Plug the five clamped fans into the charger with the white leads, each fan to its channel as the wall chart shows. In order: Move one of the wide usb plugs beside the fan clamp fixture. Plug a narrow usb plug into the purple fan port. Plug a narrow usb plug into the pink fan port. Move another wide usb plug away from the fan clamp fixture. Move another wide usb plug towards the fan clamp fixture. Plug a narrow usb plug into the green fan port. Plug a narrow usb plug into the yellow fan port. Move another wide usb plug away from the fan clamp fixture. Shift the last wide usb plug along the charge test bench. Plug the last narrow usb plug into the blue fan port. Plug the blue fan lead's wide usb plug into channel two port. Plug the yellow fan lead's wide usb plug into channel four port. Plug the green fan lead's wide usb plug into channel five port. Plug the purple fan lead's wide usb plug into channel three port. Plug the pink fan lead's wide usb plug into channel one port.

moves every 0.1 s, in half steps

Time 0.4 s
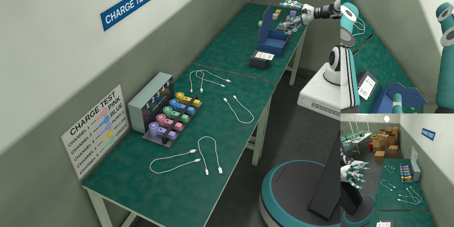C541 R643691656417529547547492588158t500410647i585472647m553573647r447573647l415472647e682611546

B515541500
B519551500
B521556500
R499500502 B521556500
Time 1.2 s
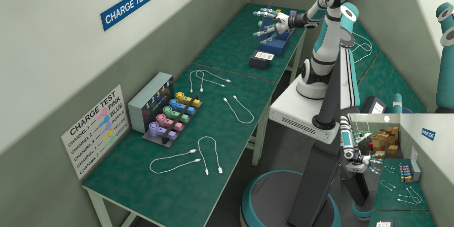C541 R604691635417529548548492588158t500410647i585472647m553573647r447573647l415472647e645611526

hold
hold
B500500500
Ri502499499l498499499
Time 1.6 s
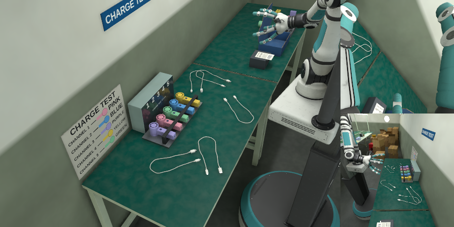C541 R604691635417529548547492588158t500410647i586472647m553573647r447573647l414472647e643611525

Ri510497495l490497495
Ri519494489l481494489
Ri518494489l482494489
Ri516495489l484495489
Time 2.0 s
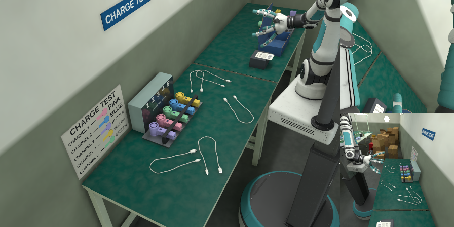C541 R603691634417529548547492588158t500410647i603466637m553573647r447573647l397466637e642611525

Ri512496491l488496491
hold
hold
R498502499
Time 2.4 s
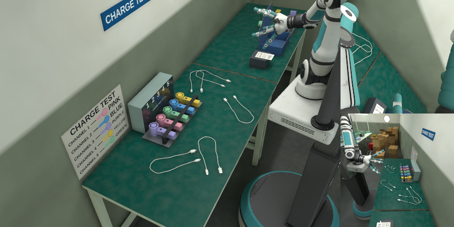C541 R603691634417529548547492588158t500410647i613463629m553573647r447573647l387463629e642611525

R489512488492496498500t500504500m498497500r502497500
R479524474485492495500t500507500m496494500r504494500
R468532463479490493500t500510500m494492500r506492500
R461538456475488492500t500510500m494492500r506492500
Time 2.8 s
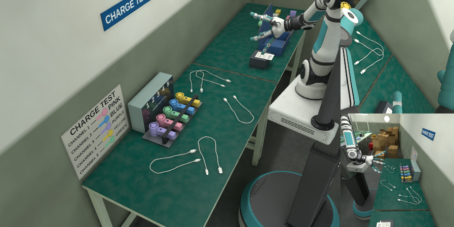C541 R598697628416537539542501591146t500419647i613463629m548565647r452565647l387463629e643611524

R460542454474486490500t500509500m494492500r506492500
R460544454473484487500t500507500m494491500r506491500
R460544454473484487500t500505500m494491500r506491500
R458542453475484486500t500505500m494491500r506491500
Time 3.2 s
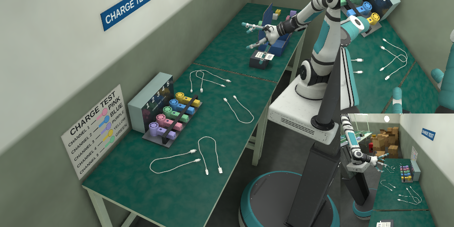C541 R589707617416551521533516593123t500428647i613463629m540555647r460555647l387463629e644611525

R458542453478482485500t500506500m493491500r507491500
R459542456478482483500t500507500m493491500r507491500
R459542456478482483500t500508500m493491500r507491500
R458542455479482481500t500508500m493491500r507491500
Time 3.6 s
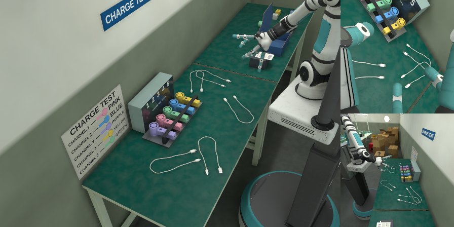C541 R580717607422563501523527593099t500437647i613463629m532545647r468545647l387463629e645611529

R458542453481482481500t500508500m493491500r507491500
R458544453483482480500t500508500m493491497r507491497
R458542453486480479500t500509500m493490493r507490493
R458542455486480477500t500510500m493490490r507490490
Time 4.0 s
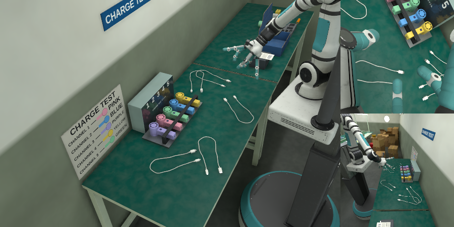C541 R571726596434574483515535592073t500447647i613463629m523533642r477533642l387463629e642611537

R458542453488480477500t500510499m494491488r506491488
R458542453490480478500t500511495m494492492r506492492
R458542453495480477500t500511492m494492496r506492496
R458542453496480478500t500511489m494492499r506492499
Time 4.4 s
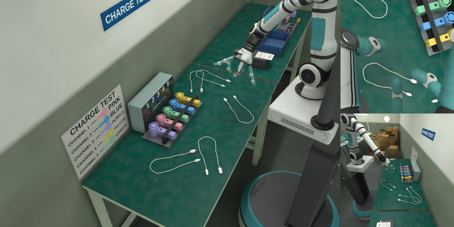C541 R562736586452582470508538592046t500462641i613463629m516522633r484522633l387463629e636612546

R459542451498480479500t500510490m497495499r503495499
R459542451498482479500t500510494m497496500r503496500
R459542451502482480500t500509497
R459542451504482480500t500507499
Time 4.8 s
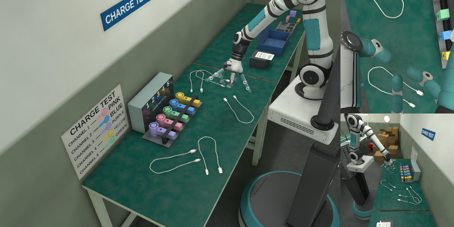C541 R553746575470589465501537593031t500474633i613463629m513518633r487518633l387463629e625615551

R459542451505482483500t500505500
R459542451507482483500m500499499r500499499
R459542451509484484500t500503498i499500501m498498498r502498498l501500501
R459542449511484487500t500502500i500501500m500500499r500500499l500501500
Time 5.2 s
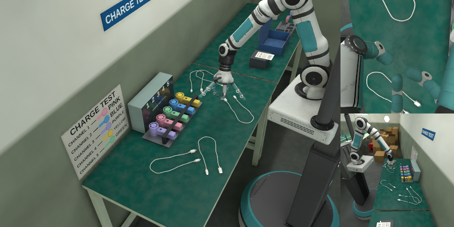C541 R544756565487594468494532595025t500478632i613463629m512516632r488516632l387463629e612619553

R459542449510486488500i500500499l500500499
R459542449512486489500m501501501r499501501
R461542450513486492500i503499497l497499497
R461542450513486493500
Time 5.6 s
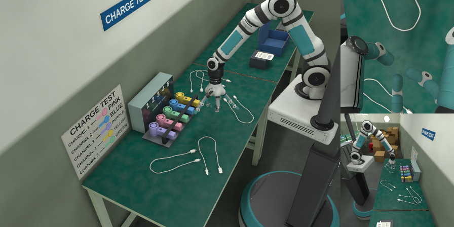C541 R535765554498597476486524596026t500479633i610464632m512517632r488517632l390464632e599625550

R461540450512488495500i504499496l496499496
R459542449514490496500i503499497l497499497
R459542449515490499500
R461542450515490500500
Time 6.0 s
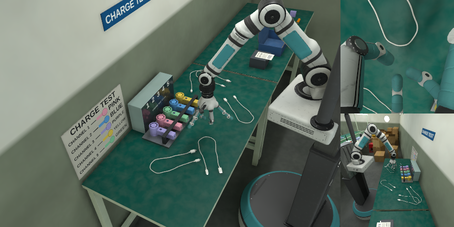C541 R526775543503599486478514597026t500479633i611464631m513517633r487517633l389464631e588632544

R461542450514490502500
R461542450512492502500
R461542450511492504500
R464540453511492504500
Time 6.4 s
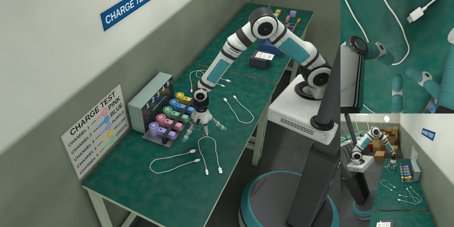C541 R517785533503600496472505596026t500479633i611464631m513517633r487517633l388464630e579640536

R470534461509494505500
R475528467505498504500
R478526470503498503500
R479526472
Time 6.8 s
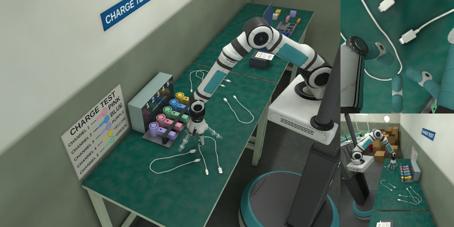C541 R511792526501600500470500595026t500479633i611464631m513517633r487517633l388464630e573646530

R481524475501500503500
R484520478
R492510487
hold
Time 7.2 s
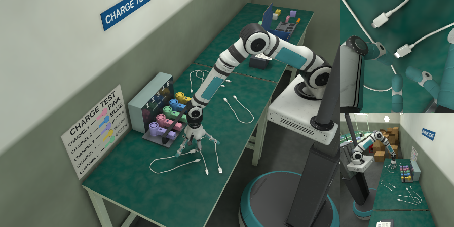C541 R508795522500600500470500595026t500479633i611464631m513517633r487517633l388464630e570651527

hold
hold
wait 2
R504496501
hold
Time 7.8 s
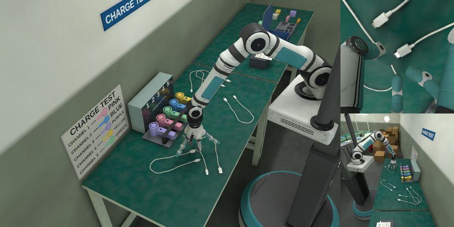C541 R508795522500600500470500595026t500479633i611464631m513517633r487517633l388464630e570651528

hold
hold
R496512499
R490528499500502500500
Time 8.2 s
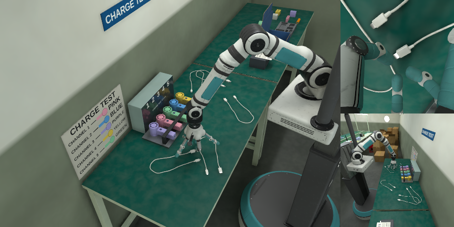C541 R507797522500600500470500595026t500479633i611464631m513517633r487517633l388464630e569652528

R487538500500504500500
R487534502
R493526502499502502500
R500520500
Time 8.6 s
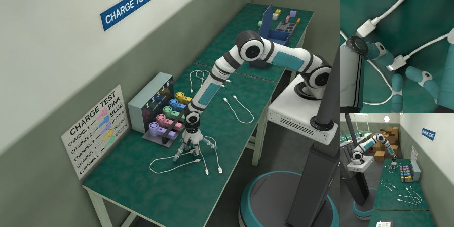C541 R505804523500600500472500596026t500479633i611464631m513517633r487517633l388464630e565658527

R502516501
R503514499500500500500
R502508501
hold
Rl498499498
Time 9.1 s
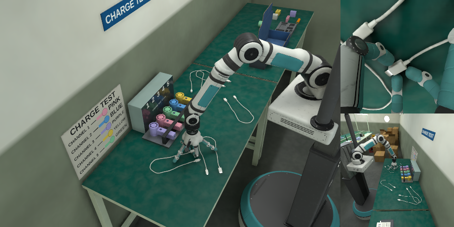C541 R505807523500600500472500596026t500479633i611464631m512517632r487517632l387464629e564661527

Rt500501500i501499499m499499500r501499500l499499499
Rt500505500m497496500r503496500
hold
Rt500504500i501500499m497496500r503496500
Rt500504500m497496500r503496500
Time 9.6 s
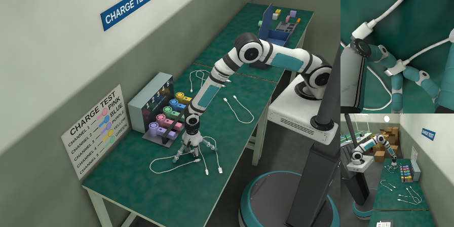C541 R504807523500600500472500596017t500484633i612463630m510514633r490513632l387463629e564661527

Rt500501500m500499500r501500500
R504502499t500503498i499500500m499498498r502498498l502501502
Rt500504497i497501503m498497497r502497497l505502505
Ri495502504r502497498l507502506
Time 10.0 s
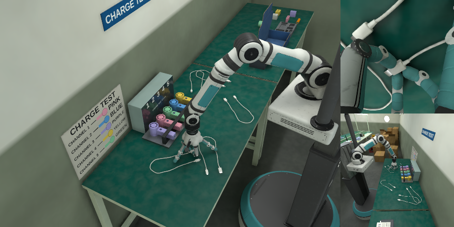C541 R504807523500600500472500596016t500485632i608465633m509513632r491513632l387464630e564661527

R504496499i495502504l507502506
R504490499i495502504l507502506
R502484501i494502505
R502478501i494502505l506502505
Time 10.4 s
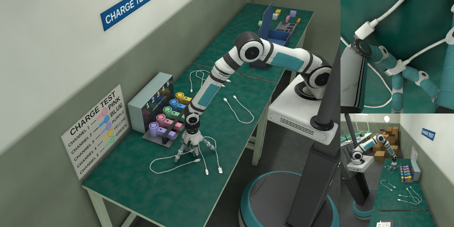C541 R505805523500600500472500596016t500485632i603467637m509513632r491513632l394465635e565660527

R502472501i496501503l506502505
R504470501i499500500l506502504
R502478501l503501502
Ri500500499
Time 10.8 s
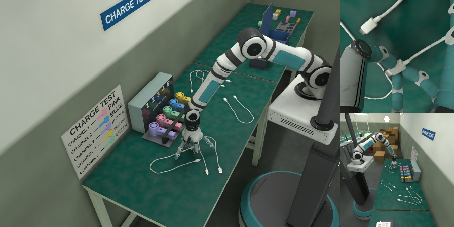C541 R505800523500600500472500596016t500485632i601467639m509513632r491513632l400467639e567656528

Ri496501502l503501501
Ri494502504l503501502
R501496498t500504498i494502504m498496498r502496498l503501502
R482496492500490500500t500507496m497494496r503494496l504501502
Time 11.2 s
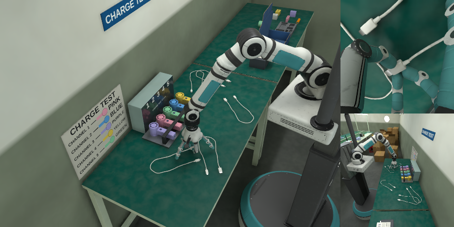C541 R504800522500600500472500596015t500485632i595469642m509513632r491513633l403468641e567656528

R456496486500480500500i497501502m496494495r504494495
R433498479501472498500t500507495i497501501l504501502
R421496473501468498500m497493495l504502502
R415496471500464500500t500507495i498501501l504502502
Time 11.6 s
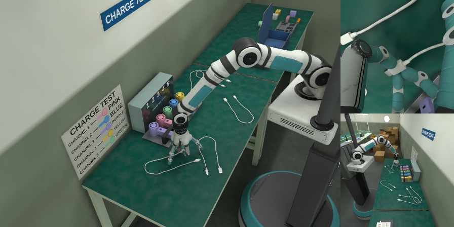C541 R489800517501600500452500588014t500485632i591470644m508513632r492514632l408470644e563665525

R418496474499466502500i498501501m498493496r502493496l504501502
R437504480499472504500
R458514487499482504500
R480524491499490502500
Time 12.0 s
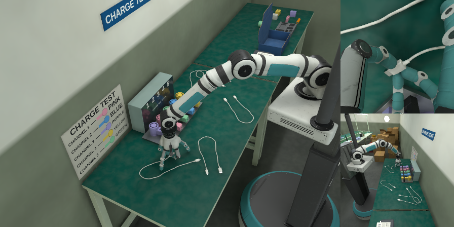C541 R476802514500600500437500577014t500485632i590471645m508513632r492513632l411471645e559677524

R495528496
R502518501
hold
hold
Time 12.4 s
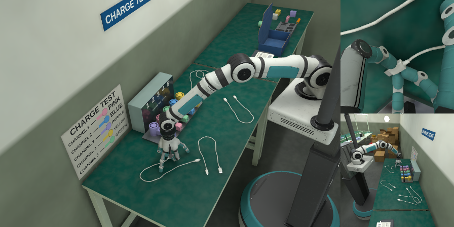C541 R475804513501600500436501577014t500485632i590470645m508513632r492513632l409470644e558681523

hold
hold
Rt500504498m499496498r501497498l501501500
Rt500500501i500501500m500499500r500499500l501500500
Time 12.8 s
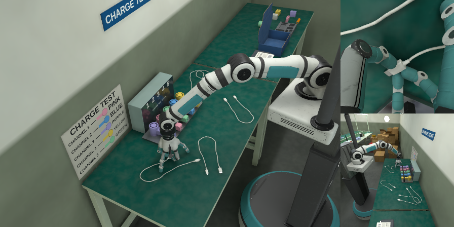C541 R475804513501600499436501577014t500485632i590470645m508513632r492513632l409470644e558682524

Rt500499500i500501500m500501500r500501500l500500501
Ri500500501m501501500r499501500l501500501
Rt500499499i500500501l501500501
Rt500499499i500501500m501501499r499501499
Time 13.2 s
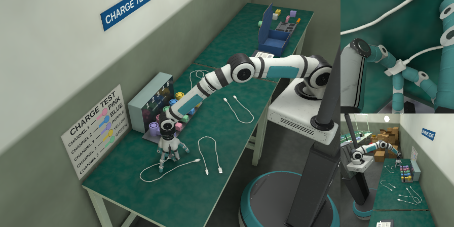C541 R475804513501600499436501577017t500483633i590470645m508514632r492514632l409469644e558682524

R506508500t500495499i502500499m504504499r497504499l499500499
Rt500494500i513497492m505505500r496505500l489498494
Ri514497491m504504501r496504501l488498493
Ri514497491l480495486
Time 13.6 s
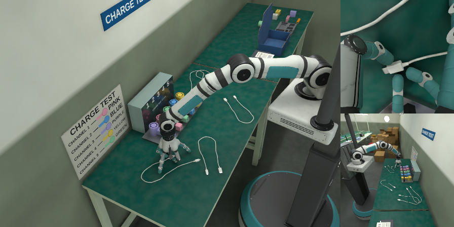C541 R476805513501600500436501577029t500477632i601467638m512519632r488518632l399467639e557682523

Ri518495485l484495487
Ri513496490m501500500l486495487
Ri506497495r499500500l496498496
hold
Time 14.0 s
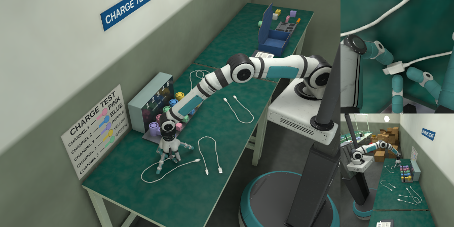C541 R476805513500600500436500577030t500477632i615463628m513519632r487519632l385463627e558682523

Ri498500502l502501502
R504484501
R506462500500502500500
R528450496500514500500
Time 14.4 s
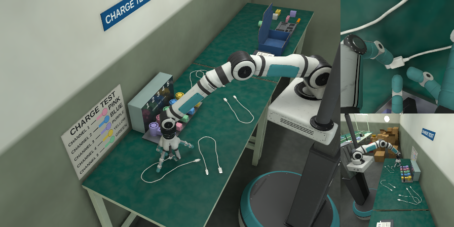C541 R477801513500600500437500578030t500477632i613463629m513519632r486519632l387463629e558678523

R569454488501532498500t500504498i499501501m498497498r502497498l502500502
R600460481501546498500t500501500m499499500r501499500l500500501
R617462480500554500500t500502499m499498499r501498499l501500501
R617474482500550500500t500506497i497501503m497495497r503495497l504501504
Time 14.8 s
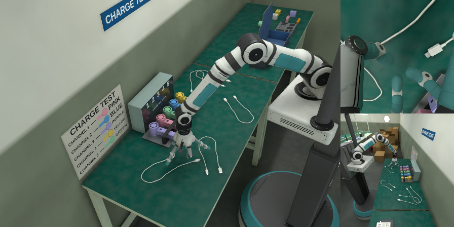C541 R498793510500600500467500595026t500479631i612464630m512517632r488517632l388464630e566658521

R602494484500536500500t500500501i501499499m500500501r500499500l500500499
R578512487500520500500t500503499i498500502m498497499r502497499l500500499
R554522490t500497502i501499498m501502502r499502502l497499497
R533520496i501500499r499502502
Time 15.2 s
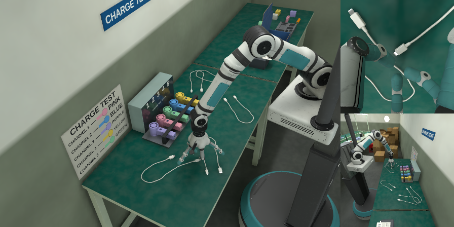C541 R512796507499600500480500598022t500481631i610464631m511515631r489515631l388464630e572650519

hold
Ri504499496m501501501
R502498501
Ri503499497
R498506499i503499497
